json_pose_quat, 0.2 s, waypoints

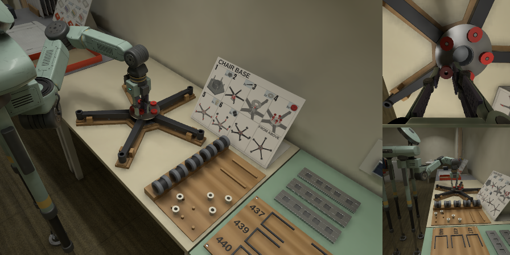R 575 -88 94, 0 0 -100, 100 2 0, 27. Base. Camera 40 -884 828, 55 51 -66, 71 -70 6
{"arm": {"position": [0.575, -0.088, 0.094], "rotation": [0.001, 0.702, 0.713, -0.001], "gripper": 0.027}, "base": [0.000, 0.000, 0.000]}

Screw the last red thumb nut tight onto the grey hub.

{"arm": {"position": [0.575, -0.088, 0.084], "rotation": [0.001, 0.701, 0.713, -0.001], "gripper": 0.024}}
